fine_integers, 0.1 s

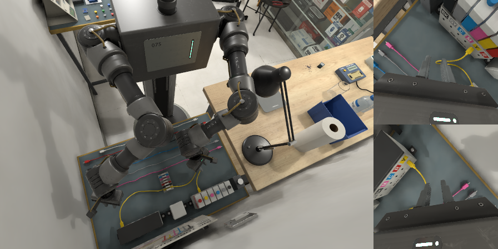R 569 -405 87, 29 -16 -94, -48 -88 0, 26. L 540 40 88, 31 30 -90, 57 -81 -7, 26. Base. Camera 645 -186 1020, -33 22 -92, 32 94 11
56933,-40479,8685,29234,-7462,4970,2590,53992,4043,8766,-27553,-8491,-5798,2590,0,0,0

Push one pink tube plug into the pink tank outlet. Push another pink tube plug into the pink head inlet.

55143,-41146,7963,27718,-10956,4707,2590,52080,6712,8050,-25968,-11792,-5312,2590,19,0,4
